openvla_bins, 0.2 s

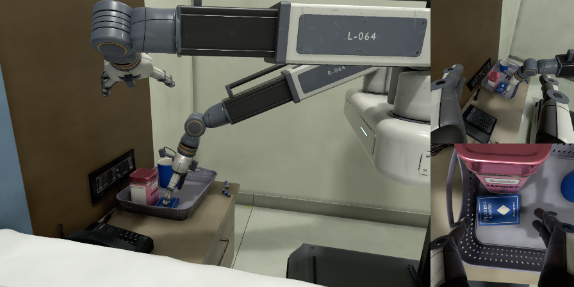R -141 158 1019, -34 88 33, 16 -29 94, 108, tips 0 -63 146, 12 62 147, -12 62 147. L -179 -135 726, -9 17 98, 99 -9 10, 126, tips 0 75 145, 12 -74 147, -12 -74 147. Camera 507, 0 -96 -29

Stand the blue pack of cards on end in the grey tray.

128 133 129 128 128 128 218 128 128 128 128 128 128 128 128 128 128 128 128 128 128 128 255 128 128 128 128 128 128 128 128 128
